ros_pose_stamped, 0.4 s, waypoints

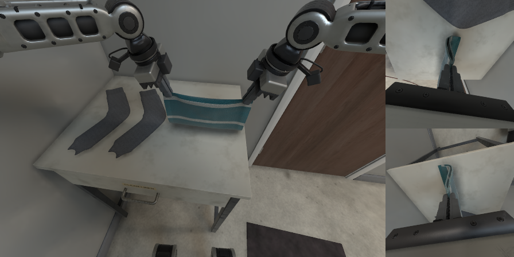R 485 -137 307, 23 22 -95, -97 9 -22, 4. L 509 100 307, 19 -26 -94, 97 -9 23, 4. Base. Head 3 49. Camera 118 4 587, 66 3 -75, 5 -100 0
right_pose: {position: {x: 0.4852, y: -0.1369, z: 0.3074}, orientation: {x: -0.674, y: 0.721, z: -0.001, w: 0.162}}
right_gripper: {position: 0.0035}
left_pose: {position: {x: 0.5086, y: 0.1001, z: 0.3070}, orientation: {x: 0.738, y: 0.654, z: -0.015, w: 0.165}}
left_gripper: {position: 0.0038}
base: {forward: 0.0000, left: 0.0000, turn_left: 0.000}
head: {pan: 0.051, tilt: 0.851}

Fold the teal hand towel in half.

right_pose: {position: {x: 0.4180, y: -0.1293, z: 0.2547}, orientation: {x: -0.673, y: 0.722, z: 0.005, w: 0.161}}
right_gripper: {position: 0.0000}
left_pose: {position: {x: 0.4405, y: 0.1071, z: 0.2544}, orientation: {x: 0.739, y: 0.654, z: -0.019, w: 0.161}}
left_gripper: {position: 0.0000}
